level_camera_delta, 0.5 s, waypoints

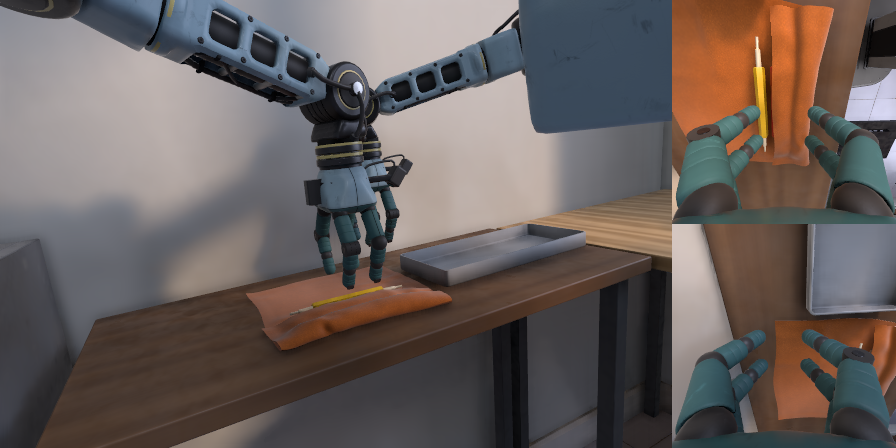R 49 149 674, 0 100 0, 37 0 -93, 37, tips 19 -27 131, 19 26 131, -19 27 131, -19 -27 131. L 4 151 486, 0 100 0, 37 0 -93, 49, tips 19 32 131, 19 -33 131, -19 -32 131, -19 32 131. Base. Camera 216, -2 18 98, 99 11 0

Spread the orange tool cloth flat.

R500500500500500500501t500499500i500500500m500500500r500500500 L470500528500500500490t500495500i500505500m500505500r500495500 B500500500
